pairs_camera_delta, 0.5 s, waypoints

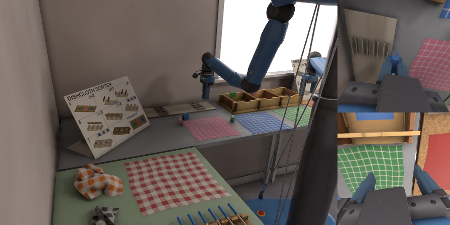R 880 -125 1676, 0 92 38, 88 -18 43, 93. L 229 -109 1627, -1 93 37, 32 36 -88, 15. Base. Camera 629, 0 -93 -38

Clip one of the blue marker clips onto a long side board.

R: position x=+0 y=+0 z=+0 | L: position x=+169 y=-33 z=+75 rotation rx=+0.3 ry=-2.5 rz=-1.2 grip=-15 | base forward=+0 left=+0 turn_left=+0.0
